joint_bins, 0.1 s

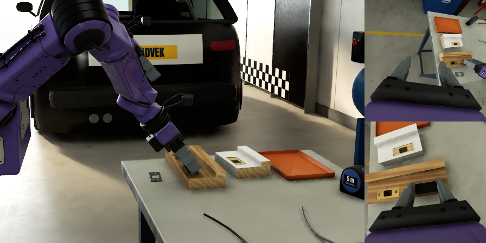R joints 136 27 43 124 54 54 85, 518 -93 899, 62 7 -78, 8 -100 -3, 56. L joints 133 83 74 133 65 83 22, 471 248 1058, 64 -23 -73, -19 -97 14, 71. Torso joints 656. Camera 267 -1461 1316, 16 96 -22, 99 -16 1

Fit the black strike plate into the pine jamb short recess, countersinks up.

128 128 128 128 128 128 128 124 128 128 128 128 128 128 128 192 128
